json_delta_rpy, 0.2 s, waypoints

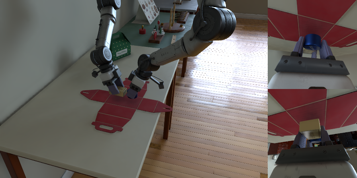R 148 0 858, -5 42 -91, -100 -10 1, 44. L 138 75 859, 9 -41 -91, 98 20 0, 49. Base. Camera 934 505 1452, -74 -40 -54, -47 88 0

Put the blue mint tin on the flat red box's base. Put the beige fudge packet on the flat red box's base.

{"right": {"position": {"x": 0.8, "y": -0.7, "z": -0.5}, "rotation": {"roll": -0.1, "pitch": -0.1, "yaw": 0.0}, "grip": 0.46}, "left": {"position": {"x": 0.3, "y": -0.3, "z": -1.3}, "rotation": {"roll": 0.0, "pitch": 0.1, "yaw": 0.1}, "grip": 0.50}, "base": {"forward": 0.0, "left": -0.1, "turn_left": 0.0}}
